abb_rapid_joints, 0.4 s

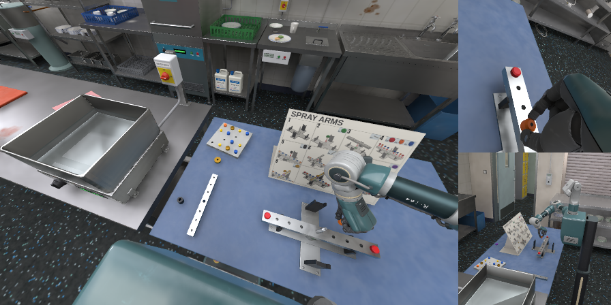R joints 85 62 -107 121 -96 112 12, 338 -296 125, -3 -4 -100, -63 -78 5, 6, tips 15 32 124, 16 61 125, 7 45 62, -10 43 56, -22 42 51. Torso joints 796. Base. Head 18 54. Camera 123 17 648, 56 18 -81, 30 -95 0
MoveAbsJ [84.6,61.6,-106.9,121.5,-96.3,112.3,11.7], vmax, fine, tool0;
g_MoveTo 5.8;
Set_thumb [15.5,32.0,124.4];
Set_index [16.1,60.6,125.2];
Set_middle [6.6,45.0,62.3];
Set_ring [-10.4,42.6,55.7];
Set_little [-22.1,41.9,50.8];
Set_torso [795.7];
Set_base [0.0,0.0,0.0];
Set_head [17.5,53.7];

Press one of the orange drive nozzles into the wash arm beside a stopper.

MoveAbsJ [83.2,74.1,-106.4,117.9,-94.9,110.2,12.0], vmax, fine, tool0;
g_MoveTo 0.0;
Set_thumb [16.5,43.6,121.2];
Set_index [17.7,49.6,121.5];
Set_middle [6.6,45.0,62.2];
Set_ring [-10.6,42.8,55.4];
Set_little [-21.7,41.9,50.8];
